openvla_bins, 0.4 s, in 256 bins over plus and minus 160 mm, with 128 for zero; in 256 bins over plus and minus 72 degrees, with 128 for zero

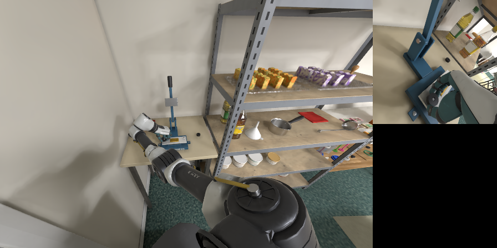R -148 101 832, -1 78 63, 87 -30 39, 21, tips 14 27 124, 24 64 125, 6 63 125, -10 42 57, -22 41 51. Base. Head -44 38. Camera 658, 1 -78 -62

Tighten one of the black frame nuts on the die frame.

129 128 128 128 108 112 77 126 115 130 129 139 130 128 136 130 128 128 128 128 128 129 128 128 128 128 128
